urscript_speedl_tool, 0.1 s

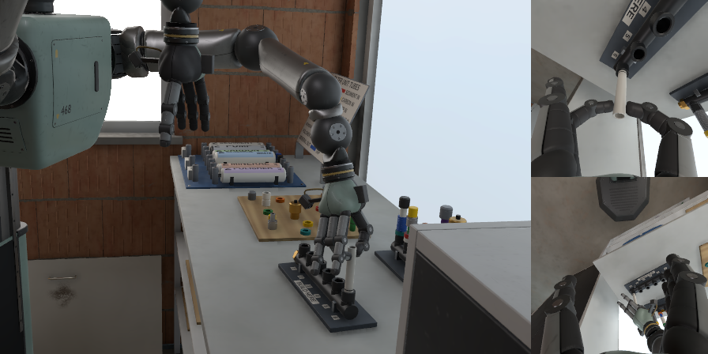R -140 212 1057, 0 100 0, 20 0 98, 126, tips 0 -75 145, 23 74 147, 0 74 147, -23 74 147. L 181 440 1051, 21 94 -26, 69 5 73, 13, tips 0 16 128, 23 -85 143, 0 -14 131, -23 -85 143. Base. Camera 573, 1 27 96, 100 -4 0

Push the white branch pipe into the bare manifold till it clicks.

speedl(in_tool([0.000, 0.000, 0.000, 0.00, 0.00, 0.00]), a=5) # right
rq_move(0) # right
set_thumb([0.000, 0.000, 0.000]) # right
set_index([0.000, 0.000, 0.000]) # right
set_middle([0.000, 0.000, 0.000]) # right
set_ring([0.000, 0.000, 0.000]) # right
speedl(in_tool([-0.005, -0.002, 0.000, 0.00, 0.00, 0.00]), a=5) # left
rq_move(206) # left
set_thumb([0.000, 0.024, -0.003]) # left
set_index([0.000, -0.061, -0.041]) # left
set_middle([0.000, -0.012, -0.002]) # left
set_ring([0.000, -0.061, -0.041]) # left
set_base([0.000, 0.000, 0.00])
